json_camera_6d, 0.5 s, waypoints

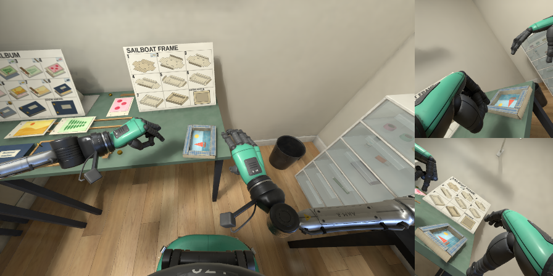R 68 44 442, -22 -11 97, -19 -97 -15, 96, tips 15 -12 123, 21 105 124, 4 106 126, -12 107 121, -28 104 102. L -158 4 468, 52 22 82, -60 78 17, 0, tips 21 -44 80, 17 -48 124, 6 -44 74, -10 -40 66, -22 -39 60. Base. Head 1 41. Camera 490, 0 -63 -77
{"right": {"position": [0.068, 0.044, 0.442], "rotation": [-0.956, 0.220, -0.193, -0.192, -0.969, -0.153], "gripper": 0.096, "thumb": [0.015, -0.012, 0.123], "index": [0.021, 0.105, 0.124], "middle": [0.004, 0.106, 0.126], "ring": [-0.012, 0.107, 0.121], "little": [-0.028, 0.104, 0.102]}, "left": {"position": [-0.158, 0.004, 0.468], "rotation": [0.609, 0.578, -0.543, -0.597, 0.785, 0.166], "gripper": 0.000, "thumb": [0.021, -0.044, 0.080], "index": [0.017, -0.048, 0.124], "middle": [0.006, -0.044, 0.074], "ring": [-0.010, -0.040, 0.066], "little": [-0.022, -0.039, 0.060]}, "base": [0.000, 0.000, 0.000], "head": [0.013, 0.716]}

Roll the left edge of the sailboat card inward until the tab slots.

{"right": {"position": [0.068, 0.044, 0.443], "rotation": [-0.956, 0.219, -0.193, -0.191, -0.970, -0.152], "gripper": 0.096, "thumb": [0.016, -0.012, 0.123], "index": [0.021, 0.105, 0.124], "middle": [0.004, 0.106, 0.125], "ring": [-0.012, 0.107, 0.121], "little": [-0.028, 0.105, 0.102]}, "left": {"position": [-0.176, 0.008, 0.462], "rotation": [0.658, 0.577, -0.484, -0.558, 0.805, 0.201], "gripper": 0.000, "thumb": [0.021, -0.044, 0.080], "index": [0.017, -0.047, 0.125], "middle": [0.006, -0.044, 0.075], "ring": [-0.010, -0.040, 0.066], "little": [-0.023, -0.039, 0.059]}, "base": [0.000, 0.000, -0.001], "head": [0.015, 0.716]}
